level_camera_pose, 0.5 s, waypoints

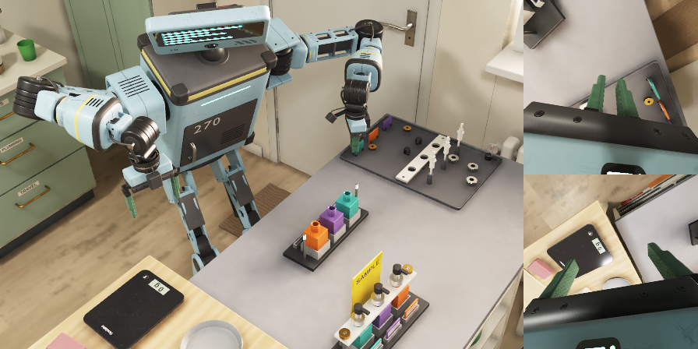R -332 1037 1185, 0 100 0, 83 0 55, 110. L 228 1227 1634, 0 100 0, -7 0 100, 18. Base. Camera 1362, -4 63 78, 100 6 0
R417759546500600500583500555110 L557807659500600500493500600018 B500500500

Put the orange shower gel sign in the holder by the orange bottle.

L573818696500600500440500580018
